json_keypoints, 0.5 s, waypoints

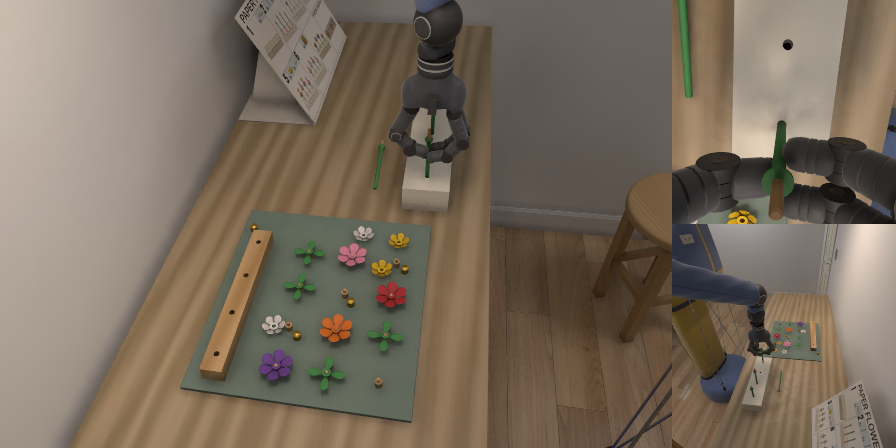R 635 -274 115, -2 3 -100, -97 -22 1, 0, tips 0 -13 158, 15 8 160, -15 6 159. Base. Camera 427 575 817, 31 -63 -71, -92 -38 -6
{"arm": {"points": [637.2, -278.3, 235.4, 645.1, -272.0, 115.4, 625.6, -276.5, 115.6], "thumb": [0.0, -13.4, 158.2], "index": [15.2, 8.2, 160.0], "middle": [-15.2, 6.0, 158.7]}, "base": [0.0, 0.0, 0.000]}

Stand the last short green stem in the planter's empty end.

{"arm": {"points": [637.6, -278.1, 223.2, 645.6, -271.8, 103.2, 626.1, -276.3, 103.4], "thumb": [0.0, -11.1, 156.8], "index": [15.2, 5.3, 158.6], "middle": [-15.2, 6.6, 159.1]}}
